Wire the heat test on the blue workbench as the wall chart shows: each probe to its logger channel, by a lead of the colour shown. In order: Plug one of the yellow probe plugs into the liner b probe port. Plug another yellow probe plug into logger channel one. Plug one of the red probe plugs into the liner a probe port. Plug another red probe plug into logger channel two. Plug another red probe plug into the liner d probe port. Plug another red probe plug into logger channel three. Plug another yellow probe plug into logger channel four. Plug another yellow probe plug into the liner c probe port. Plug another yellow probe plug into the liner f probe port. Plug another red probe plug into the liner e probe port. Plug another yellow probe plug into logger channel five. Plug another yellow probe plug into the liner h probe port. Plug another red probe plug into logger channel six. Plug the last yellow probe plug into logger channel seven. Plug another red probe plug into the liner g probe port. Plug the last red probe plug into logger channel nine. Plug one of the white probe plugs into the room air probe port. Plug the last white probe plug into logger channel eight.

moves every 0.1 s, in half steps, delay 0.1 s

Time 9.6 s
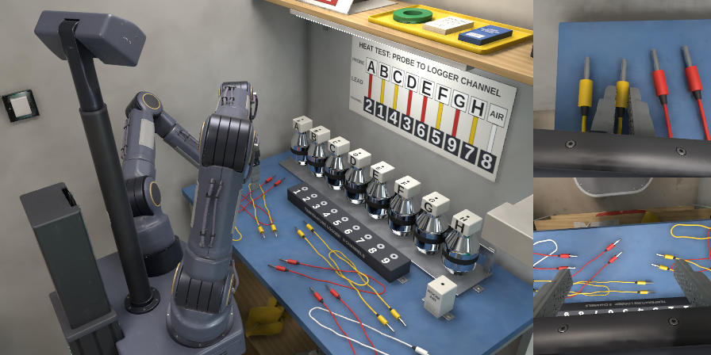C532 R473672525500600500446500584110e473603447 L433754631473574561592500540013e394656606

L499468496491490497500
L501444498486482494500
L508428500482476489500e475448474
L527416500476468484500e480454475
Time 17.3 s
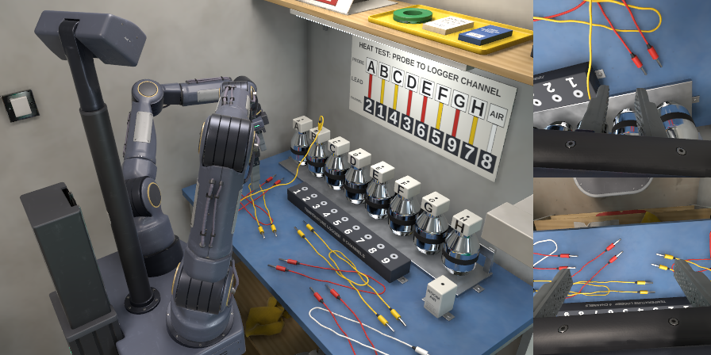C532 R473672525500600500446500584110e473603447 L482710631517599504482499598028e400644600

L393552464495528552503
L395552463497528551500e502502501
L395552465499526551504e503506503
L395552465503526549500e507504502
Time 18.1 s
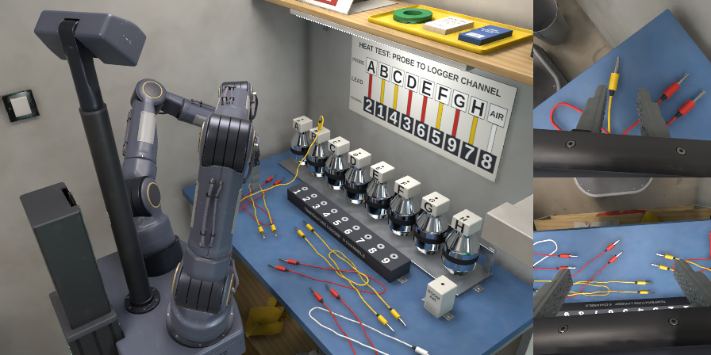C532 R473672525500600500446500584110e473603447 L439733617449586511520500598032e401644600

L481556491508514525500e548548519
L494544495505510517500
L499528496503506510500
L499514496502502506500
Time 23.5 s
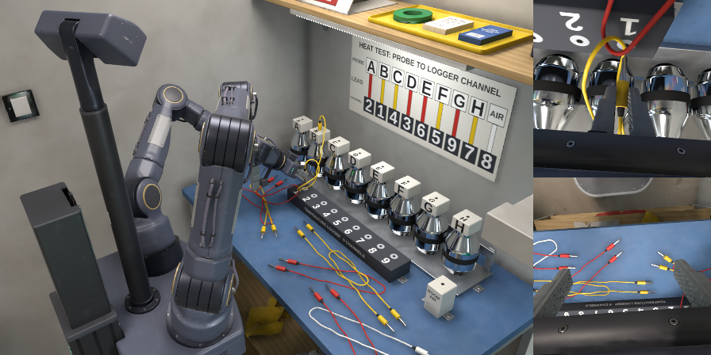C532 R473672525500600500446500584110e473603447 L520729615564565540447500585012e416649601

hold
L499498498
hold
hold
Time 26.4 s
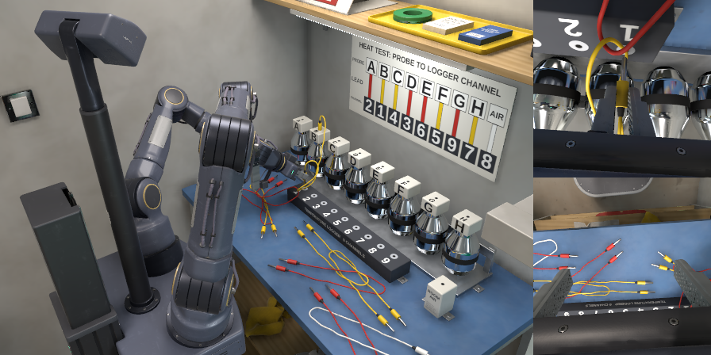C532 R473672525500600500446500584110e473603447 L520730616564565540447500585012e416650601

L513504479
L511506480
L505506488
L498504499
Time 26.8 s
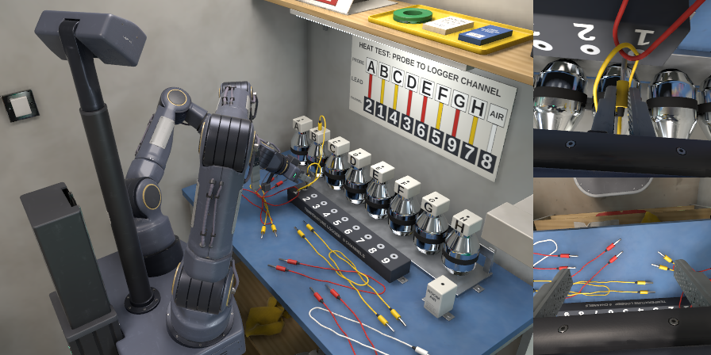C532 R473672525500600500446500584110e473603447 L522731612564566540447500585012e419652602

L491504511
L487500519
L486498521
L485498519
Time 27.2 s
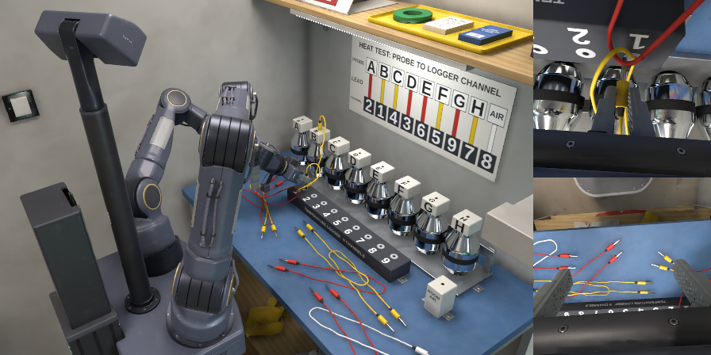C532 R473672525500600500446500584110e473603447 L521732614564565540447500585012e417653602

L486498521
L486498521
L486498521
L485498519
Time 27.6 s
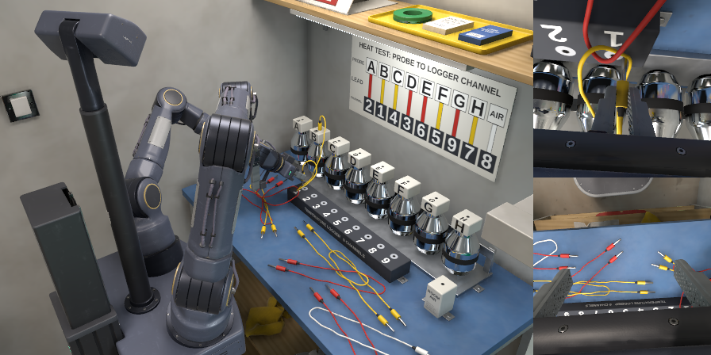C532 R473672525500600500446500584110e473603447 L518732619564565540447500585012e414652603

L485498519
L485498519
L487496519
L486496521502500499500
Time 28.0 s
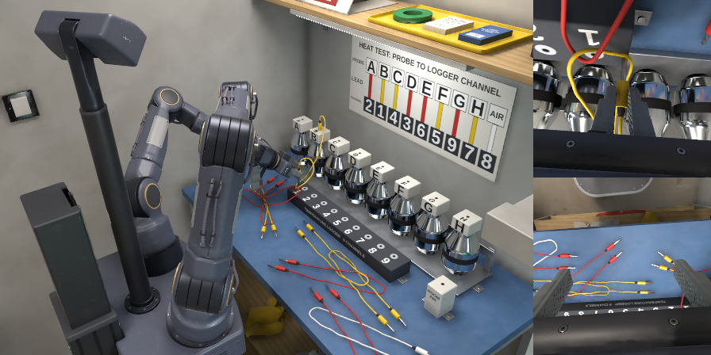C532 R473672525500600500446500584110e473603447 L515732624564565540447500585012e411651603

L487496519
L488496516
L495488506
L501480496
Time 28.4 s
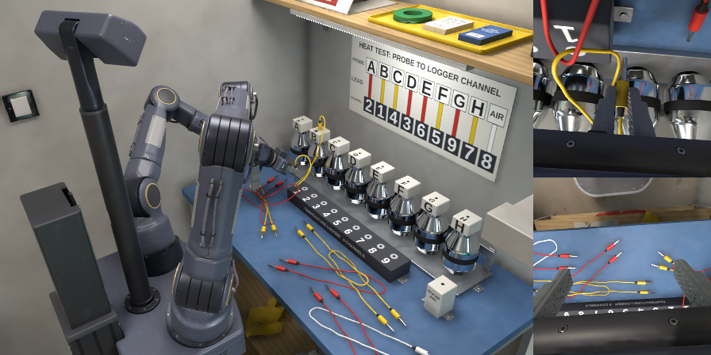C532 R473672525500600500446500584110e473603447 L512732628564565540447500585012e409650603

L505478488
L507482483
L511490480
L512494478
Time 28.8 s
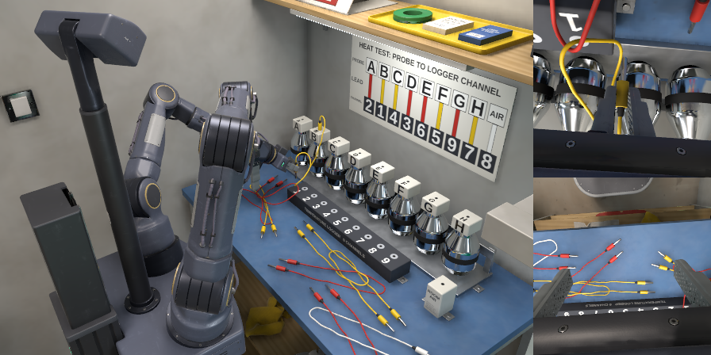C532 R473672525500600500446500584110e473603447 L513728627564565540447500585012e410647601

L513498475
L513498475
L513500475
L512500478
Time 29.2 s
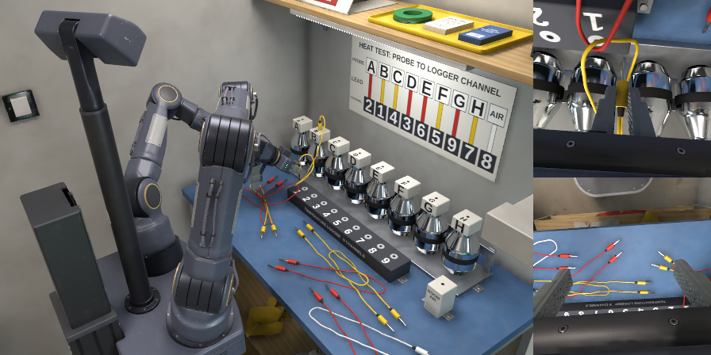C532 R473672525500600500446500584110e473603447 L516728622564565540447500585012e412648601

L511502476
L512506478
L511508480
L509506483
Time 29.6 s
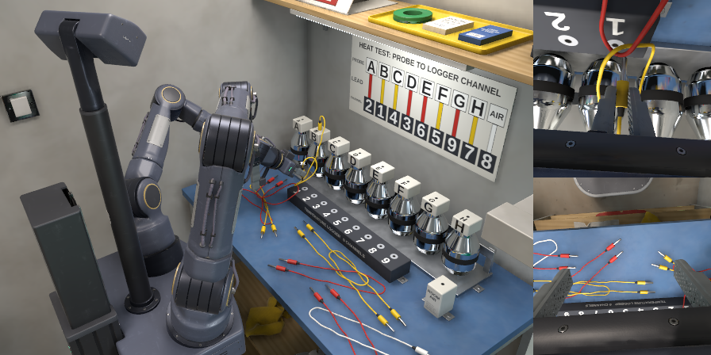C532 R473672525500600500446500584110e473603447 L519729618564565540447500585012e415650601

L505502488
hold
hold
hold
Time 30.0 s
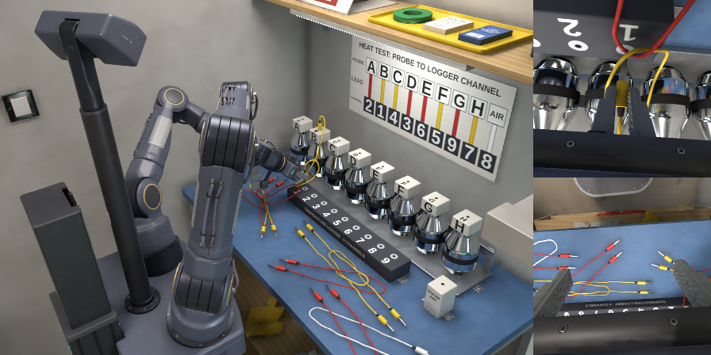C532 R473672525500600500446500584110e473603447 L520730616564565540447500585012e416651602

hold
hold
L499500498
L499504498
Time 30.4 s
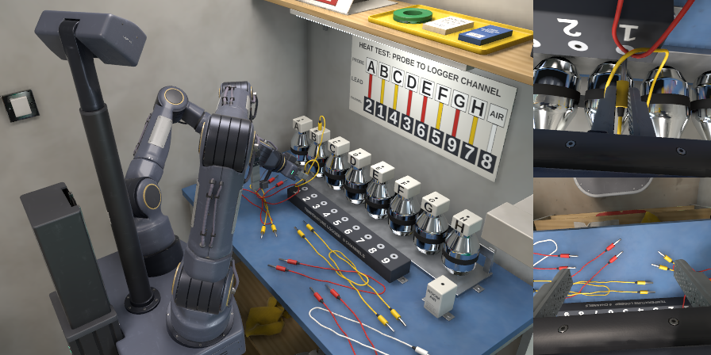C532 R473672525500600500446500584110e473603447 L520730616564565540447500585012e416651602

L501508498
L499510498
L499510496
L499510496
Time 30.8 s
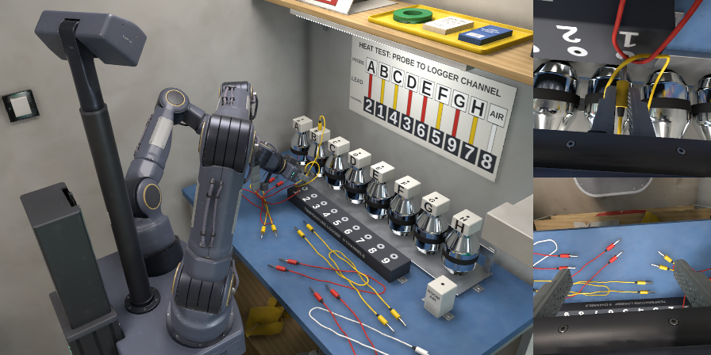C532 R473672525500600500446500584110e473603447 L520732616564565540447500585012e417652602

L499508498
L499506498
L499502496
hold
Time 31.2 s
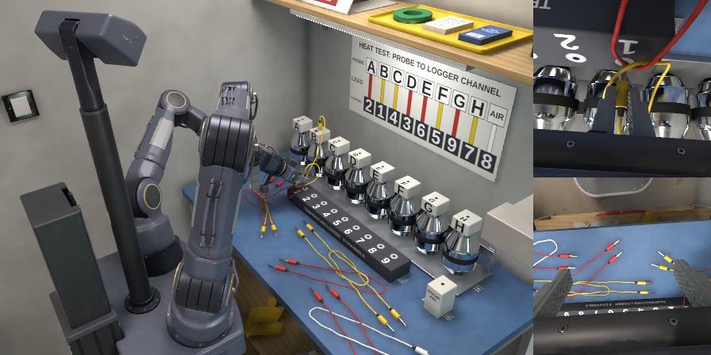C532 R473672525500600500446500584110e473603447 L520734616564565541447500585012e417654603

hold
hold
L499502496
L499506496
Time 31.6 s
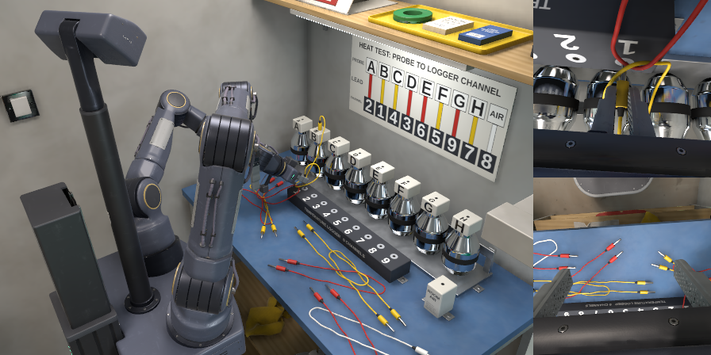C532 R473672525500600500446500584110e473603447 L520734616564565541447499585012e417654603

L499508496
L499510496
L499512496
L499516496
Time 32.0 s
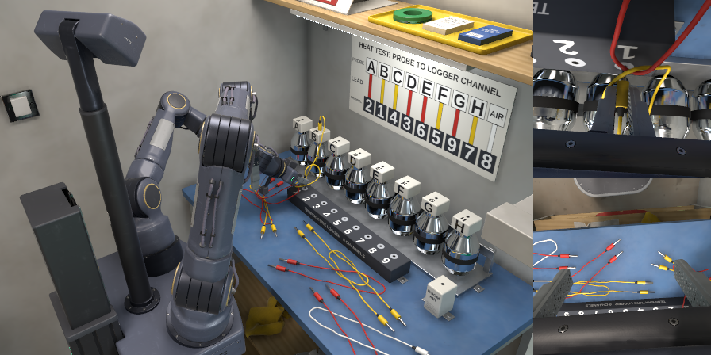C532 R473672525500600500446500584110e473603447 L520735616565564541447499585012e417656604

L499516496
L499514496
L499518496
L499520496
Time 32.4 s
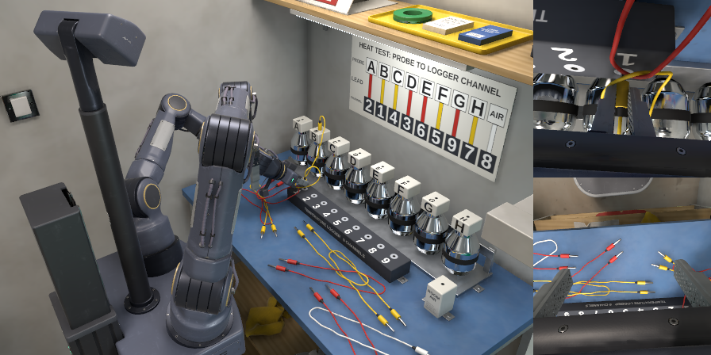C532 R473672525500600500446500584110e473603447 L520737616565564541447499585013e417658604

L499524496
L499526496
L499524496
L499520496
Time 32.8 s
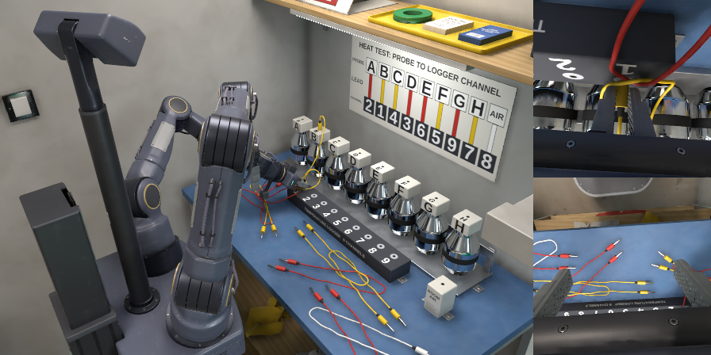C532 R473673525500600500446500584110e473603447 L520740616565564541447500585013e417660605

L499522496
L499526496
L499528496
hold
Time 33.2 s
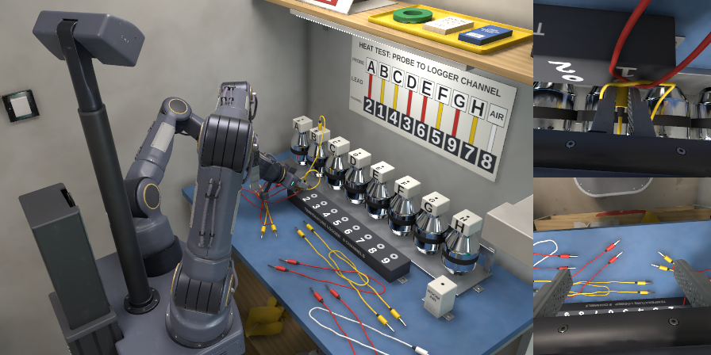C532 R473672524500600500446500584110e473603447 L520740616566563542447499585013e417662606

hold
L499514496497500503512
L497500497500500500500
L494492494
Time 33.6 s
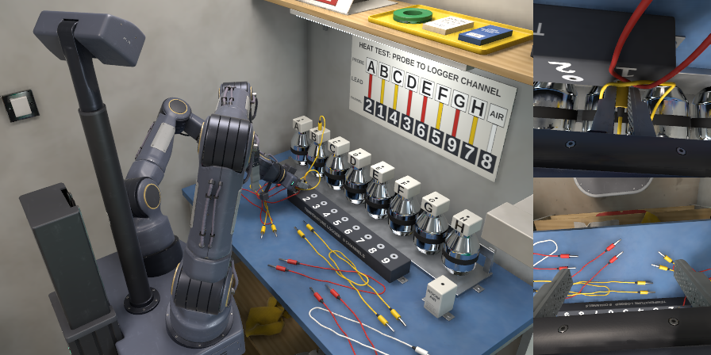C532 R473673525500600500446500584110e473603447 L520740616566562542447499585013e417662606

L486484490
L473468479e483460491
L461456474
L458454473
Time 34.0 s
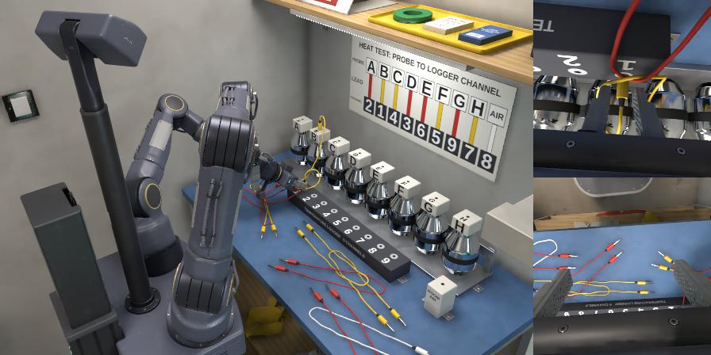C532 R473672525500600500446500584110e473603447 L516736613566562542447499585025e414658605

L461458474
L471468480
L481478487
hold
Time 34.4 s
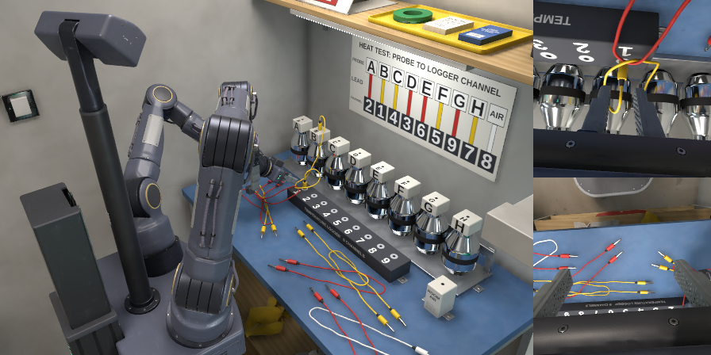C532 R473672525500600500446500584110e473604447 L509728609566563542447499585025e408649602

hold
L499498498
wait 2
L498500501
L497502509506500505500
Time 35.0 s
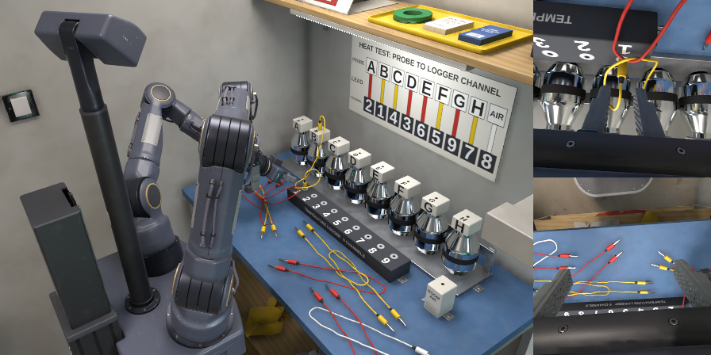C532 R473672525500600500446500584110e473604447 L508727608566563542447499585025e407647602

L492504521509498510500e504502501
L487504533515496514500e505506503
L480508546518496518500e505506503
L475510554520494525500e509508503
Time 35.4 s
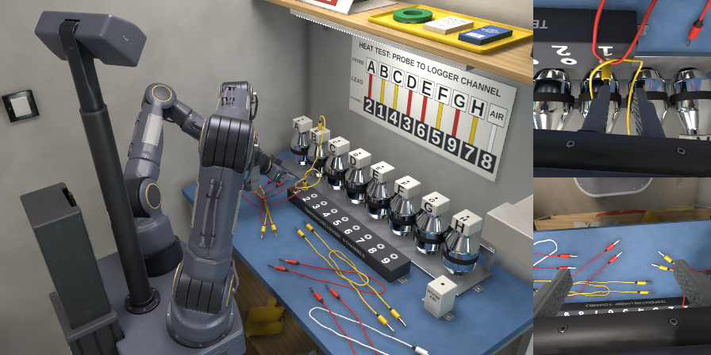C532 R473672525500600500446500584110e473603447 L506728614560564548446488583025e407648602

L468512560523494533500e511506503
L459514565522496539500e513504500
L451516565522496544500e513506500
L444516563520496550500e515510502
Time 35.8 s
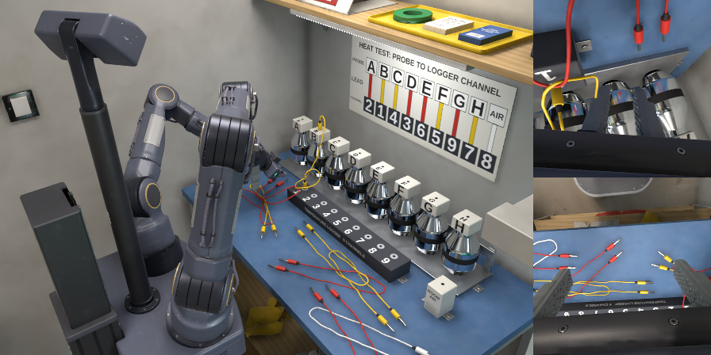C532 R473672525500600500446500584110e473603447 L499732628542568560450462578025e409649602

L435516562516496558500e516512504
L430514553510498560500e515508502
L425514544505502563500e517510501
L423512534497504566500e517510501
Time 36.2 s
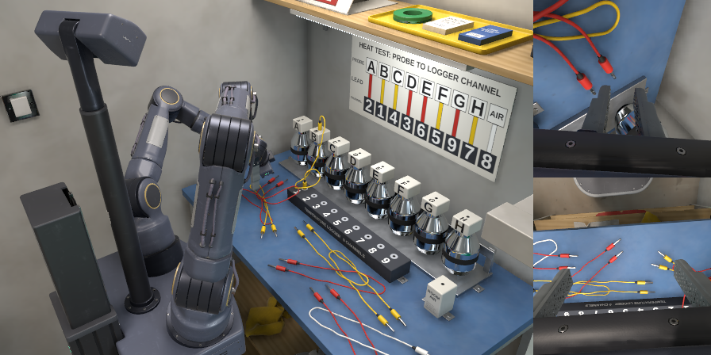C532 R473672525500600500446500584110e473603447 L485736641510573567470438572025e412651602

L422510526489504566500e517510501
L425508515482506564500e519510500
L428504505475508562500e519510500
L436500495471508557500e517512501
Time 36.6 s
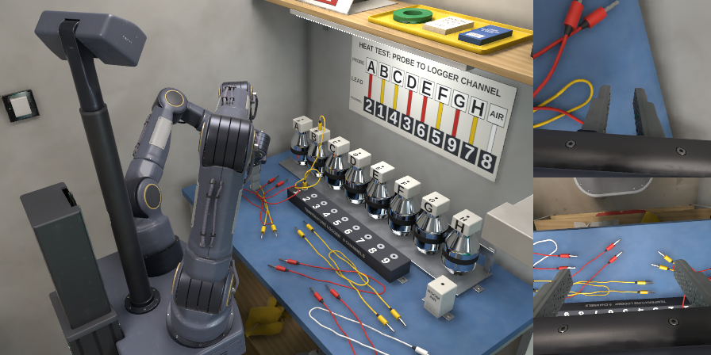C532 R473672525500600500446500584110e473603447 L469738646477577560504439579025e415652603

L442498488468508552500
L449498484466508546500
L457494482465508538500
L464492479466508531500
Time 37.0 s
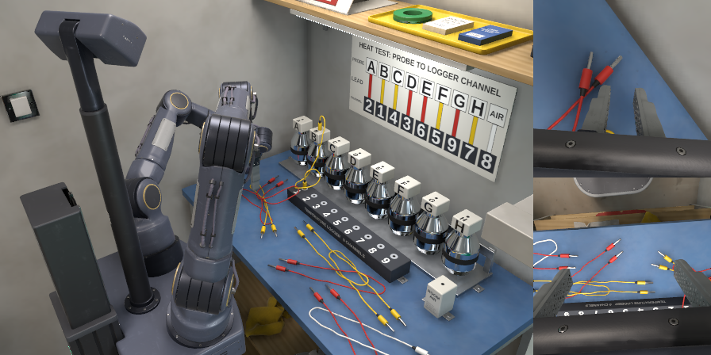C532 R473672525500600500446500584110e473603447 L457738644452576543527466590025e418654603

L471492480466508527500
L478494482473506521500
L485494484479504515500
L488494489485504511500
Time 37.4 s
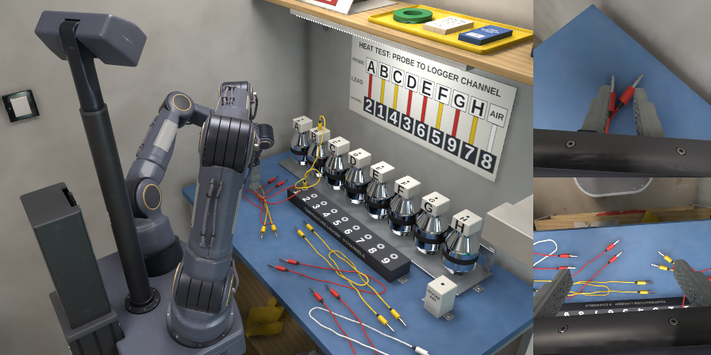C532 R473672525500600500446500584110e473603447 L451737640440575529536493593025e420656603

L493494492489502505500
hold
L499498496500500500500
L499498498
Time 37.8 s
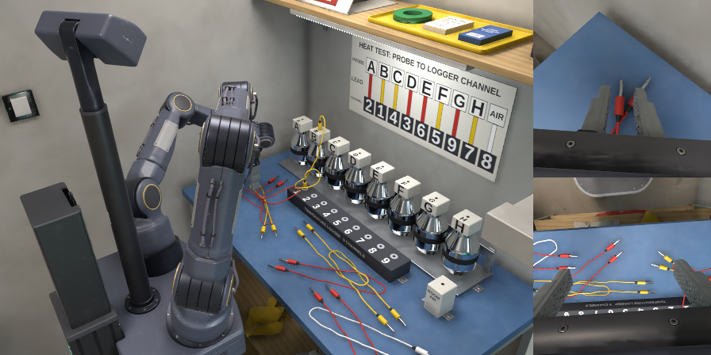C532 R473672525500600500446500584110e473603447 L450736639438575525537500593025e420656603

hold
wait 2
L493508498
L487520498
L481534500
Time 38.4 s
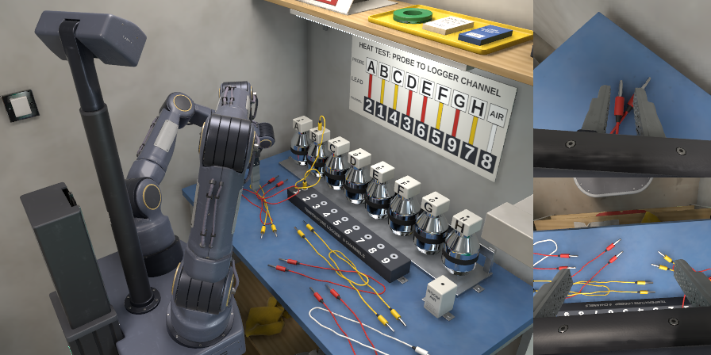C532 R473672525500600500446500584110e473603447 L450737639438574525538500593025e420657603

L477540501500502500500
L475544501
L477542501
L485536498
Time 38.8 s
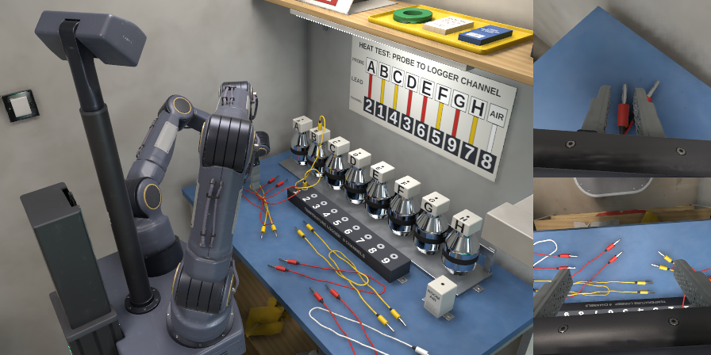C532 R473672525500600500446500584110e473603447 L445746639438574525538500592025e418660605

L491528499
L498522501
L502514506
L506506513
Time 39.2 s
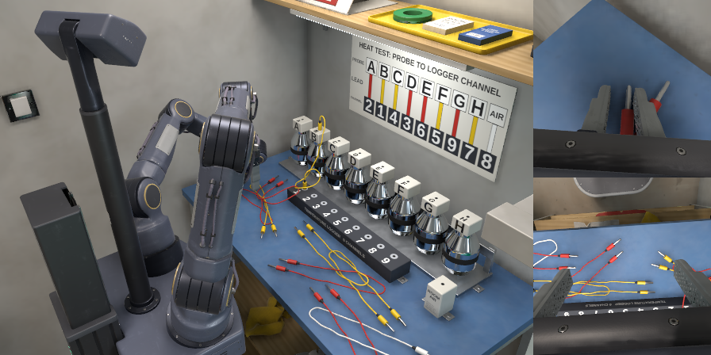C532 R473672525500600500446500584110e473603447 L443753640438574525538500592025e418663606

L509500516
L509498510
L508498498
L509500487
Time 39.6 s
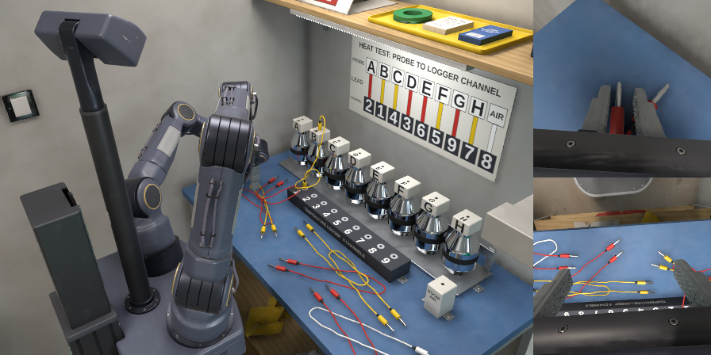C532 R473672525500600500446500584110e473603447 L445754643438574525538500592024e420665606

L513500479500502500500
L517498480
L523498485
L522500489
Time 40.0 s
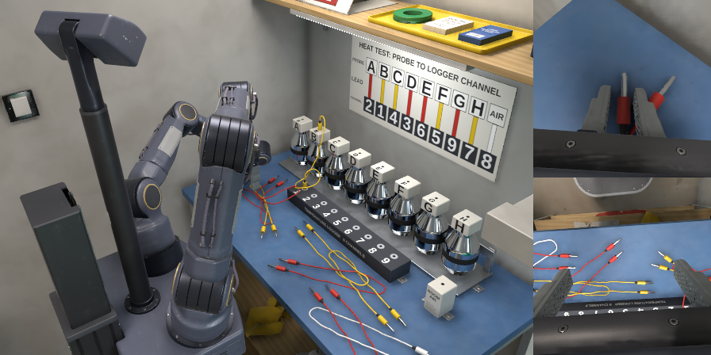C532 R473672525500600500446500584110e473603447 L447754640438574526539500592025e422665605

L517500493500500500476
L505498496
L499498498
hold
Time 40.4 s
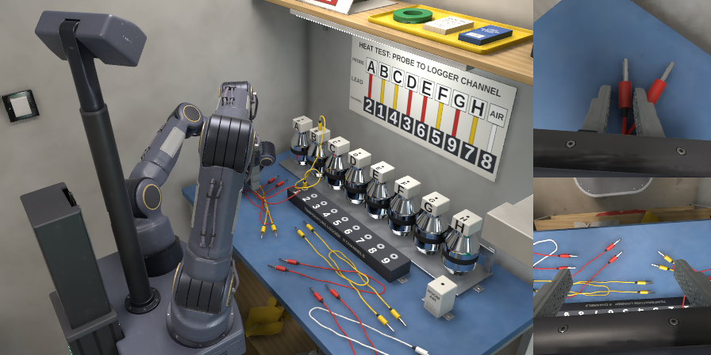C532 R473672525500600500446500584110e473603447 L451754639438574526539500592018e425666605

L498498499
hold
hold
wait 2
L499486498499498496500
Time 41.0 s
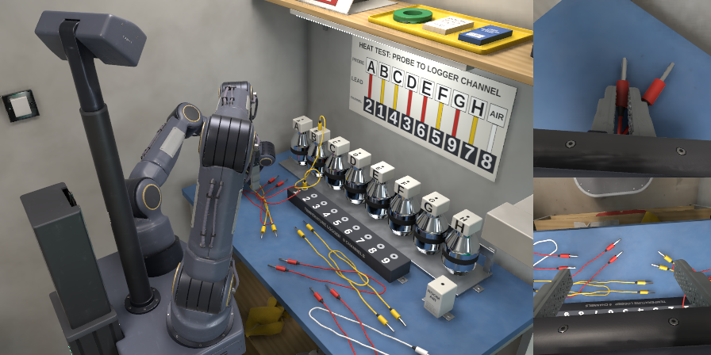C532 R473672525500600500446500584110e473603447 L450754639438574526539500592012e425666605

L499472498498496492500
L499450498496492487500e469470501
L504432499492486481500e460462500
L516418504490482474500e459456496
